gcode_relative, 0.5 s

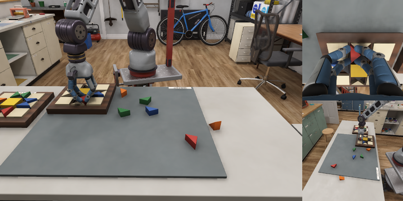R 668 -319 58, 0 0 -100, -24 -97 0, 7, tips 19 -11 146, 18 12 146, -18 11 146, -18 -12 146. Camera 1404 -242 443, -83 22 -50, 26 97 0

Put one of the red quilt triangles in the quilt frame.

G91 G1 X0.0 Y0.1 Z-1.7 A0.0 B0.0 C0.0 S9.8
M100 (thumb) 0.0 -9.3 3.1
M100 (index) 0.0 14.0 4.8
M100 (middle) 0.0 14.1 5.6
M100 (ring) 0.0 -12.9 5.3
